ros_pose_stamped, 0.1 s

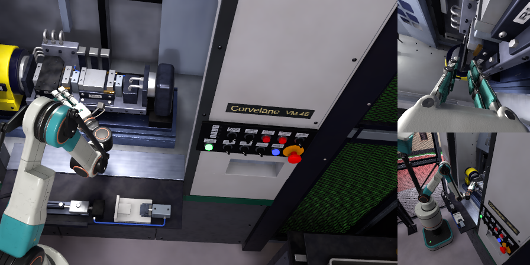R 667 -2 195, 71 71 0, 0 0 -100, 28. Camera -325 -361 1424, 58 -11 -81, 0 -99 13
pose: {position: {x: 0.6670, y: -0.0017, z: 0.1950}, orientation: {x: -0.652, y: 0.272, z: -0.271, w: 0.654}}
gripper: {position: 0.0281}

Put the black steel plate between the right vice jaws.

pose: {position: {x: 0.6781, y: 0.0276, z: 0.1946}, orientation: {x: -0.652, y: 0.272, z: -0.271, w: 0.654}}
